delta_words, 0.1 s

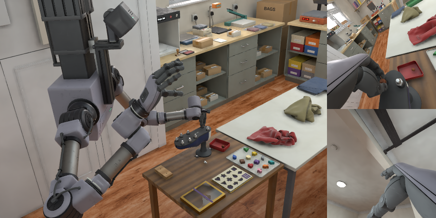R 21 402 975, 95 -9 29, -3 -97 -23, 96, tips 15 -12 123, 26 105 124, 5 106 125, -16 106 122, -40 102 103. L 169 1042 1773, 1 100 -1, -36 -1 -93, 9, tips 15 -34 124, 21 -58 125, 5 -58 124, -12 -43 55, -28 -40 51. Base. Camera 1232, -3 46 89, 100 7 0

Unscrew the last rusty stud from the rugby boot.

R right 0 tipaway 0i500500500r500500500 L away 1 tipaway 1 ccw 31 tipleft 1 close 9t504476490i499513495m500511494r500500500l500501501 B500500500
